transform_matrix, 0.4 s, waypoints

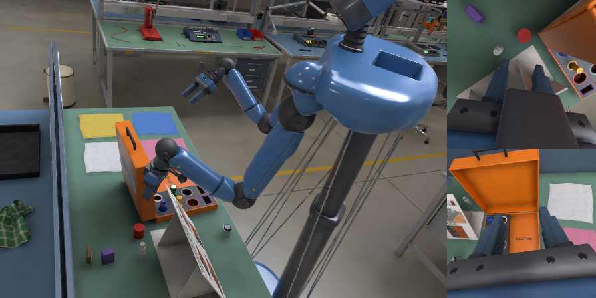R 609 -36 1251, 35 71 -61, 90 -44 1, 53. L 457 391 1073, 21 2 -98, 15 -99 1, 38. Base. Camera -118 1185 1978, 32 -76 -56, -85 -49 18
right matrix: 0.264 0.899 0.348 0.609 0.555 -0.437 0.708 -0.036 0.789 0.007 -0.615 1.251; gripper: 0.053
left matrix: 0.966 0.154 0.207 0.457 0.153 -0.988 0.019 0.391 0.207 0.013 -0.978 1.073; gripper: 0.038
base: 0.000 0.000 0.000

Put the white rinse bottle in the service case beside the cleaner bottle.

right matrix: 0.264 0.900 0.348 0.609 0.555 -0.437 0.708 -0.036 0.789 0.007 -0.615 1.251
left matrix: 0.966 0.256 -0.026 0.447 0.255 -0.966 -0.028 0.428 -0.033 0.020 -0.999 1.009
